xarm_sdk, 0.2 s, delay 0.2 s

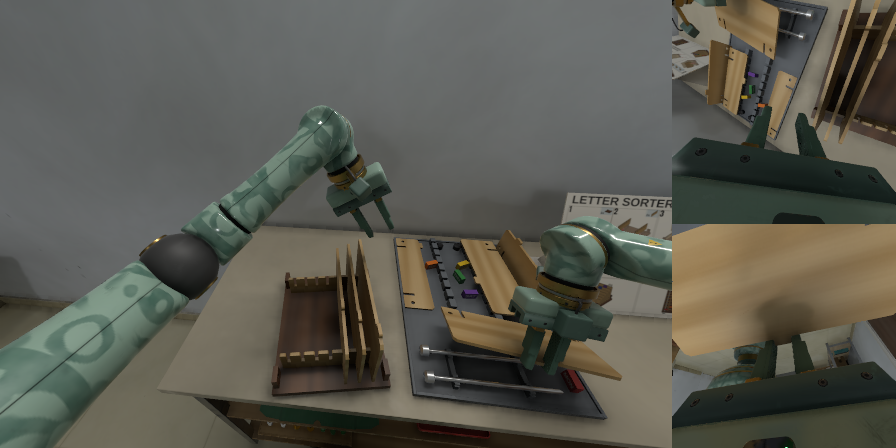R 331 -345 907, -45 12 -89, -25 -97 -1, 21. L 541 -88 1033, -8 -50 -86, -2 87 -50, 34. Base. Head 0 39. Camera 170 0 1340, 78 0 -63, 0 -100 0
right.set_servo_cartesian([330.9, -344.6, 907.1, -179.6, 27.7, -14.2])
right.set_gripper_position(165)
left.set_servo_cartesian([540.5, -87.8, 1032.6, -149.9, -4.5, 178.4])
left.set_gripper_position(265)
base.move(0.0, 0.0, 0.0)
head.move(0.1, 39.0)

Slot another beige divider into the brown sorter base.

right.set_servo_cartesian([332.2, -343.7, 908.6, -179.4, 28.0, -14.6])
right.set_gripper_position(3)
left.set_servo_cartesian([540.2, -87.8, 1032.8, -149.9, -4.5, 178.4])
base.move(0.1, -0.1, 0.0)
